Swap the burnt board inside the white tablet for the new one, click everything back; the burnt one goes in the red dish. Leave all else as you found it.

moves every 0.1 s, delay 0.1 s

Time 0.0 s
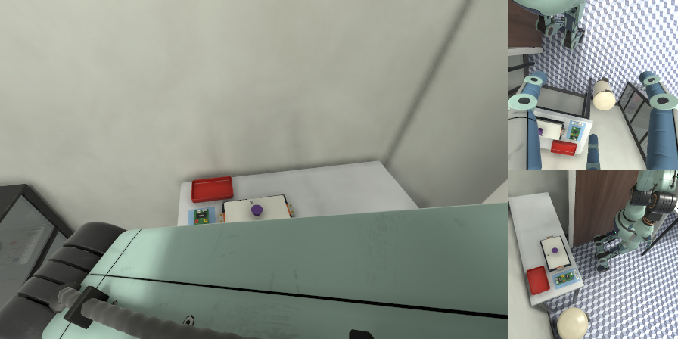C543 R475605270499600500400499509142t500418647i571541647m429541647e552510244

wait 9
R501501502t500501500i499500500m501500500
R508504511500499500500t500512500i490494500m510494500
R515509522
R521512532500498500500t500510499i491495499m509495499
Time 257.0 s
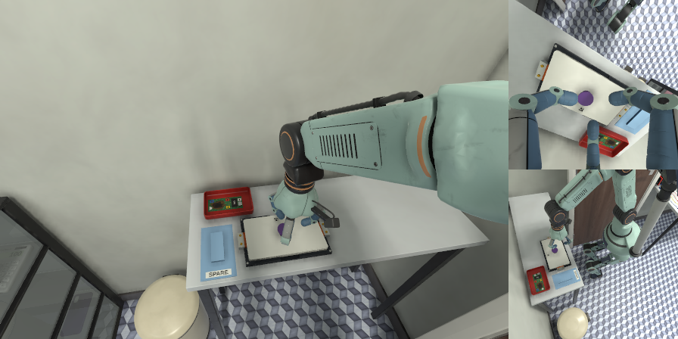C543 R525623336500600500401500485048t500468632i528516633m472516633e549517262

R497519520
R498511510
hold
R500499500
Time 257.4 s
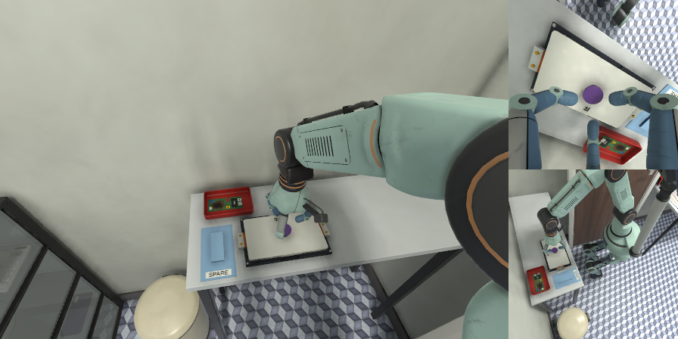C543 R524630343500600499401500485048t500468632i528516633m472516633e546522272

hold
hold
hold
R500515500
R500529500
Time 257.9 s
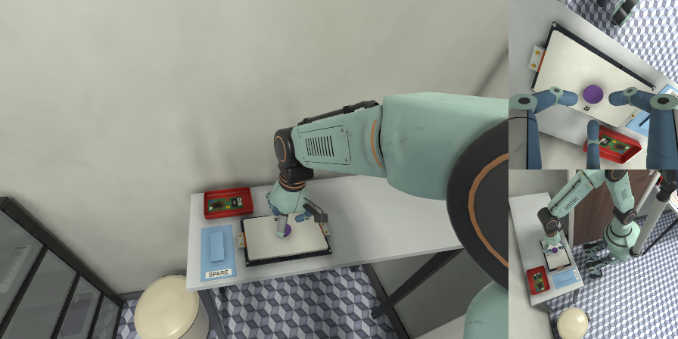C543 R524630343500600500401500485048t500468632i528516633m472516633e546522272

R500531500500499500500
R500524500
R500513500
R500504500
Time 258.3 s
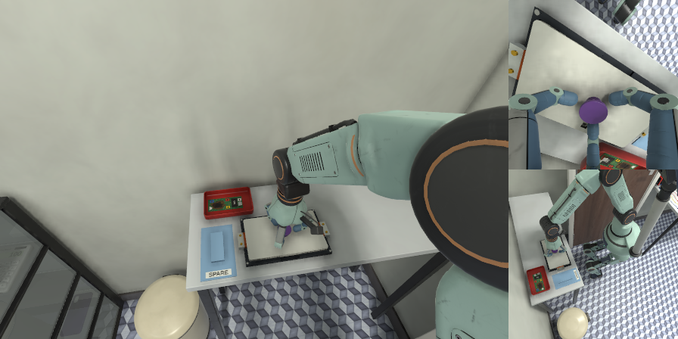C543 R524642343500600500401500484048t500468632i528516633m472516633e545526278

hold
hold
Rt500511500i489494500m510494500
hold
Ri489494500m511494500
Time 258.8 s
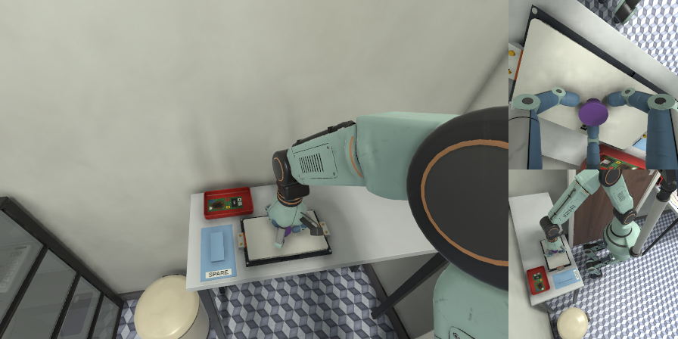C543 R524642343500600500401500484037t500474633i523514633m477513633e545526278

R500501500t500505500i495497500m505497500
Ri496497500m505498500
Ri500500499m500500499
Rt500500499i496498498m504498498
Rt500503496i491495494m509495494
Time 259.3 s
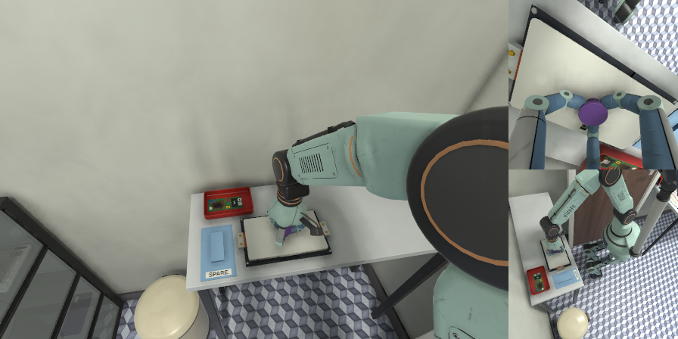C543 R524642343500600500401500484023t500480633i517510633m483510633e545526278

Rt500507495i486492491m514492491
Rt500508495i487492491
Rt500507496
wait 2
R501498500
hold
R500498500
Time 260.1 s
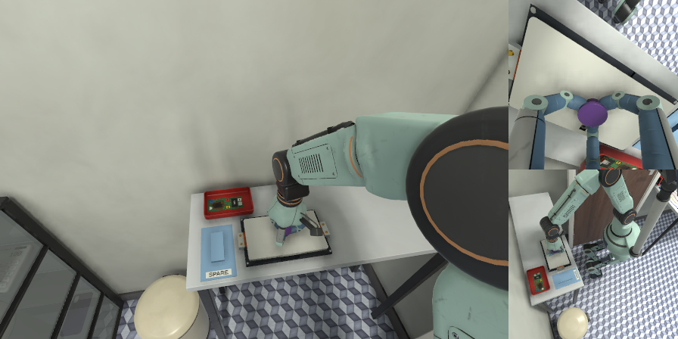C543 R524642343500600500401500484020t500481631i515509632m484508632e545526278

R500498500
hold
hold
hold
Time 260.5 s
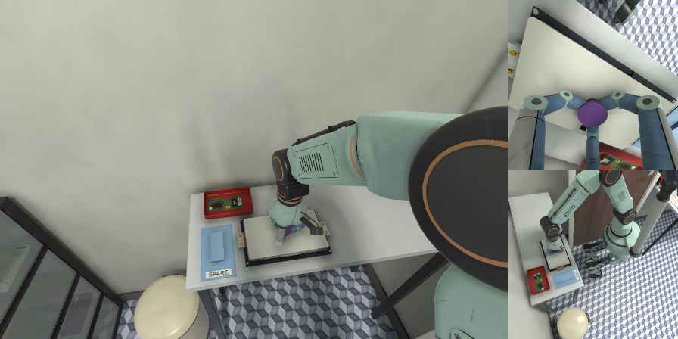C543 R524642343500600500401500484020t500481631i516508632m484508632e545526278

hold
R501501500500501500500
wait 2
R500501500
R500502500
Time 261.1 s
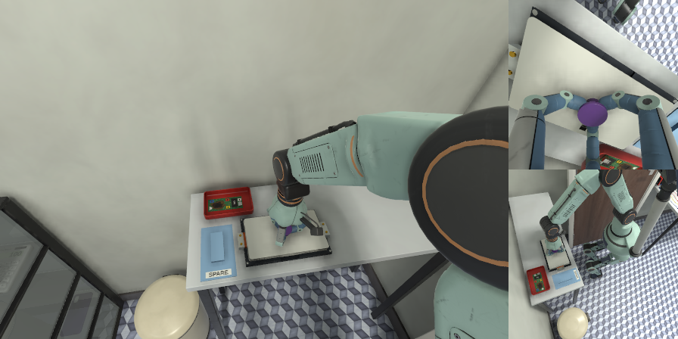C543 R524642343500600500401500485020t500481631i516508632m484508632e545526278

R500502500
R501502500
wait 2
R501503500
R501505500
R501507500
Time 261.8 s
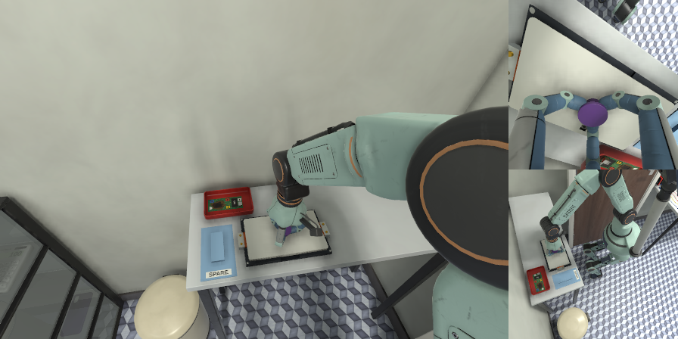C543 R524643343500600500401500485020t500481631i516509632m484508632e545526278

R501508500
R501510500
R501511500
R501513500
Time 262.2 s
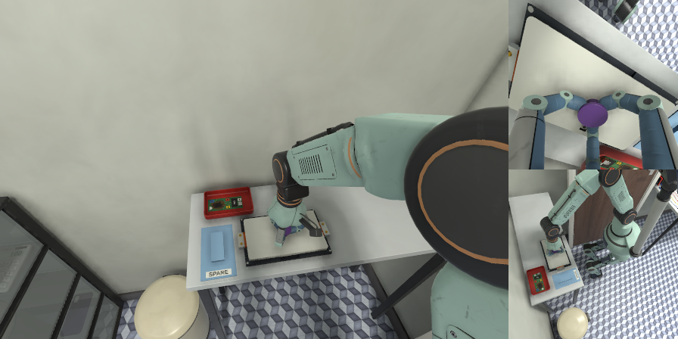C543 R524643344499600501401499485021t500481630i516508631m484508631e544526279

R501514500
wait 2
R501511500
R501509500
R501507500
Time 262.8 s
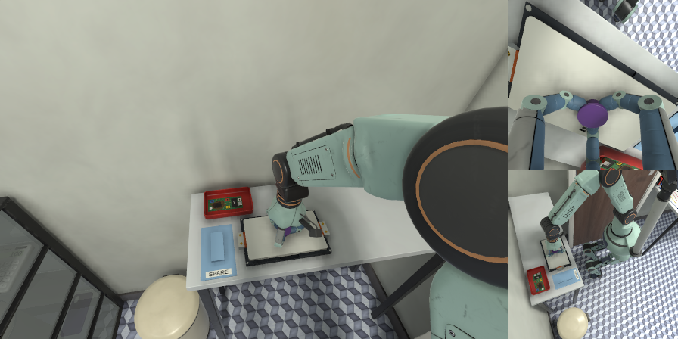C543 R523644344499600501401499485021t500480630i516508630m484508630e544526279

R501505500
R501503500
R501502500
R501500500
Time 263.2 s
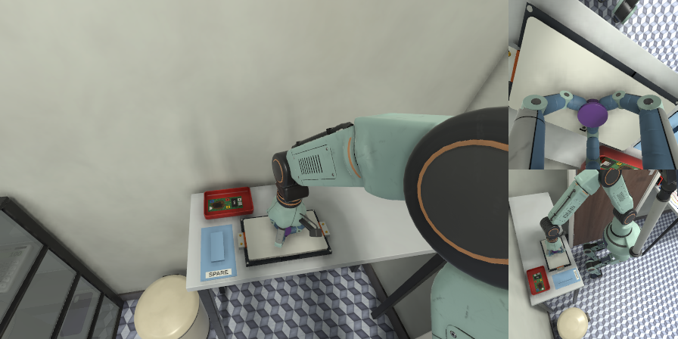C543 R524643343500600500401500485021t500481631i516508631m484508631e544526279

R501498500
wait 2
Rt500505497i490494493m510495493
R501500500t500502499i496498498m504498498
Rt500499500i501500500m499500500
R501499500t500497500i503502500m497502500
R500495500t500495500i504502500m496502500
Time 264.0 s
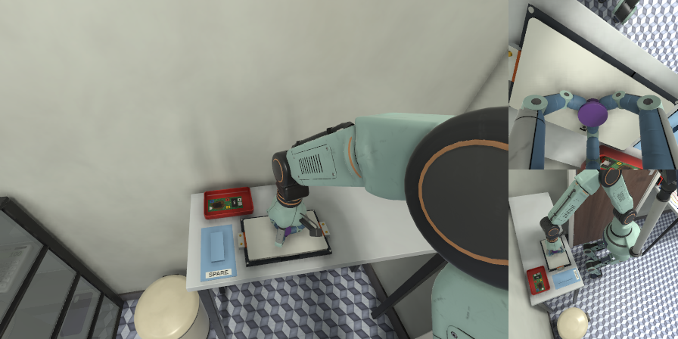C543 R524643343500600500401500485022t500480631i516509632m483509632e545526278

R500491500t500487502i512507500m489507500
R500487500t500486502i512507500m488507500
R500483500t500491501i510506499m490507499
R501476497t500500499i503502500m497502500
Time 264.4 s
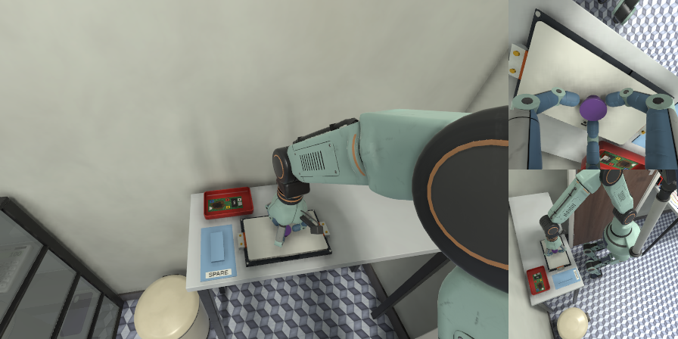C543 R524639343500600500401500485046t500468633i527515633m474515633e545525277

R501468491t500503499i499500500m501500500
R503462479i497499500m503498500
R505462470i498499500
R505467470
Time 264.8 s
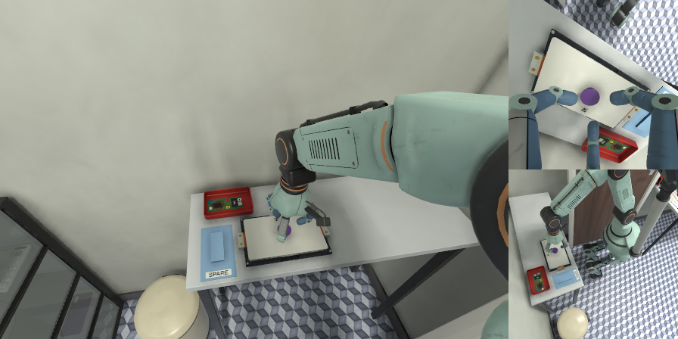C543 R524626338500600500401500485050t500468633i529517632m471517632e548519267

R504476476
R502488487
hold
hold
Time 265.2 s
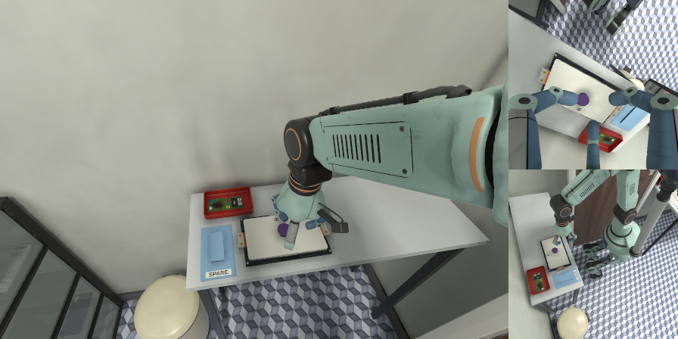C543 R526615329500600501401500485048t500468632i528516632m472516632e551513255

hold
R500500500
hold
hold
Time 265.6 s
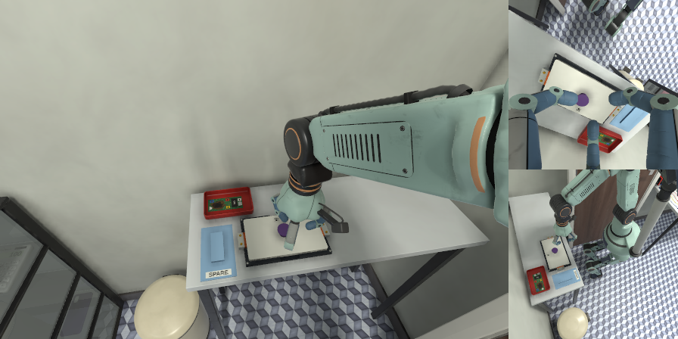C543 R526615328500600500401500485048t500468632i528516632m472516632e551513255

hold
hold
hold
hold
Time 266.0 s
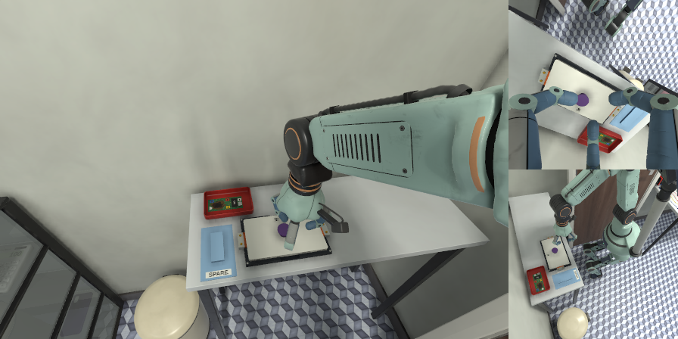C543 R526615328500600500401500485048t500468632i528516632m472516632e551514255

hold
hold
hold
hold
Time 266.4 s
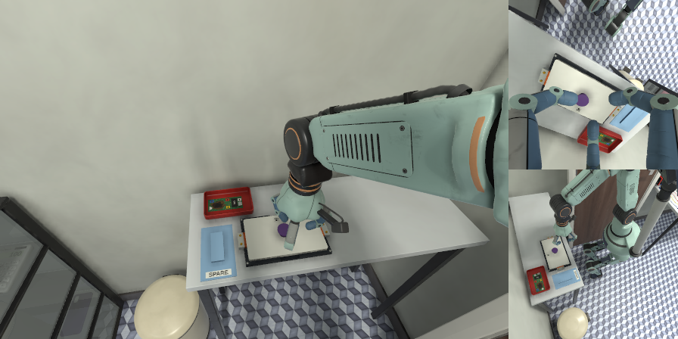C543 R526615328500600500401500485048t500468632i528516632m472516632e551514255

done
